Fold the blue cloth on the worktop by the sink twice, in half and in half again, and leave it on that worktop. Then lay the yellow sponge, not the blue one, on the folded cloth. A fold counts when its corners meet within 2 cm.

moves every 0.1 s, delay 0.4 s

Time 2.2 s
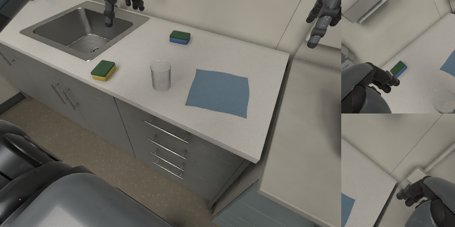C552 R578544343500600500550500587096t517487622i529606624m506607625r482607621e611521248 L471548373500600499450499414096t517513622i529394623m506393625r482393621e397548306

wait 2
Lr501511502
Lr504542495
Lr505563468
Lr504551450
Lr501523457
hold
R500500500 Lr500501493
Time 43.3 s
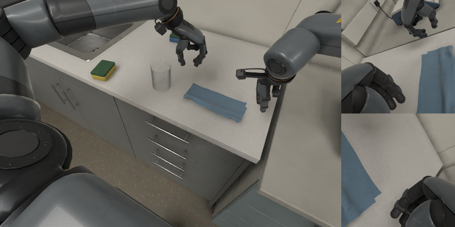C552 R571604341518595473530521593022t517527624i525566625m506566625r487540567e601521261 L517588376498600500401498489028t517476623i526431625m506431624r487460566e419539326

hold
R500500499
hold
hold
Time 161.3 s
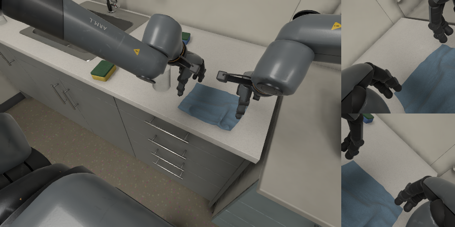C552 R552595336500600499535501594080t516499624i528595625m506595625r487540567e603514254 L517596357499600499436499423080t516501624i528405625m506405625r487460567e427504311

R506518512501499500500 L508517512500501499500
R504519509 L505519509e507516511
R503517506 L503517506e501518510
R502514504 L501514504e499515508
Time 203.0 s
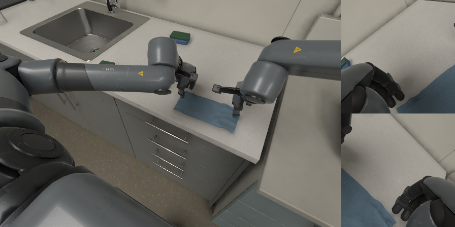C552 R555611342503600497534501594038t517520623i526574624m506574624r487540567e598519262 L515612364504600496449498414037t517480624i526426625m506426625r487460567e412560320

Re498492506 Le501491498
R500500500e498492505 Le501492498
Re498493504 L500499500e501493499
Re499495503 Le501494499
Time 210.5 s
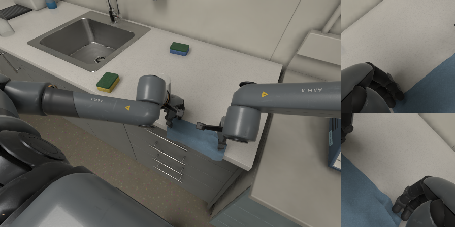C552 R543630322497599485534515593038t517519623i526575625m506574624r487540567e597527266 L503631345497599484450485415037t517480623i526426625m506427625r487460567e404562312

R497501493 L496500494498500501500m500498500
R498501496 L497501497498500501500
L499501499
Ri500501500
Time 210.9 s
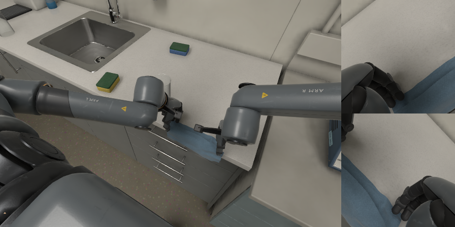C552 R542630318496598481534519592037t517519623i526573625m506574624r487540567e598527266 L501631341496598482450482415038t516480623i526426625m506426625r487460567e403560312

hold
hold
hold
hold
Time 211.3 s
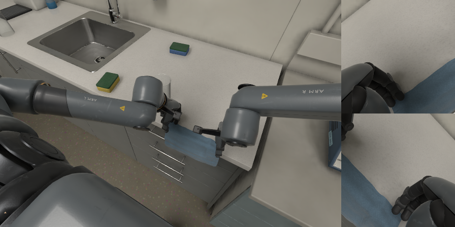C552 R541630317496598480534520592037t517519623i526573624m506574624r487540567e598526266 L501631340495598480450480416038t516480623i526426625m506425624r487460567e403559311

Ri500502500 Lm500500501
hold
hold
Ri500502501
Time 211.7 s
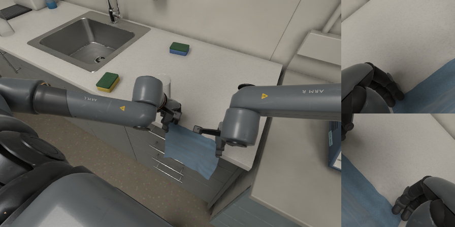C552 R541630317496598480534520592037t517519623i526573624m506574624r487540567e598526266 L501631340495598480450480416038t516480623i526426625m506425624r487460567e403559311

Lm500499500
hold
hold
R500501500
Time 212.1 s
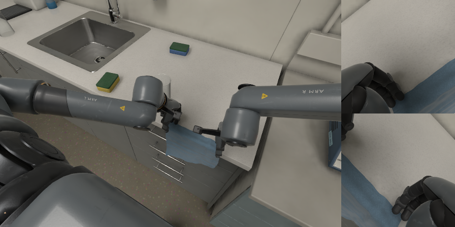C552 R541630317496598480534520592038t517519623i526573624m506574624r487540567e598526266 L501631340495598480450480416038t516480624i526426625m506426625r487460567e403559311

Ri500503500
hold
hold
hold
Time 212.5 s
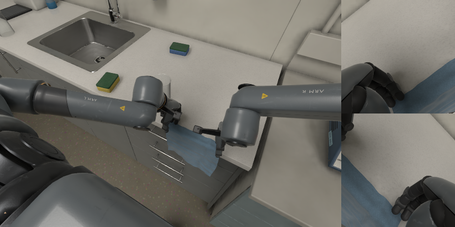C552 R541630317496598480534520592038t517519623i526573625m506574624r487540567e598526266 L501631340495598480450480416038t516480624i526426625m506426625r487460567e403559311

hold
hold
hold
hold
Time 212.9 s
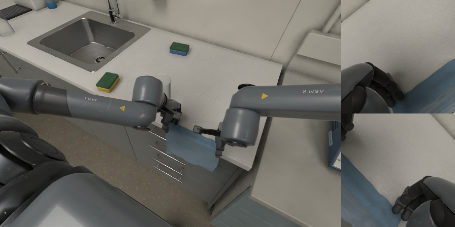C552 R541630316496598480534520592038t517519623i526574624m506574624r487540567e598526266 L501631340495598480450480416038t516480624i526426625m506426625r487460567e403559311

hold
Ri500503501
hold
hold
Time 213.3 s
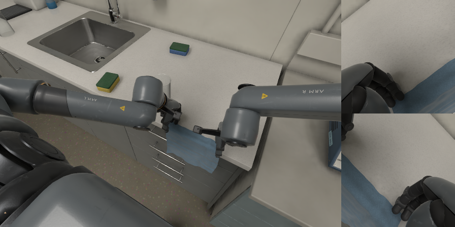C552 R541630316496598480534520592038t517519623i526574624m506574624r487540567e598526266 L501631340495598480450480416038t516480624i526426625m506426625r487460567e403559311

hold
hold
hold
hold
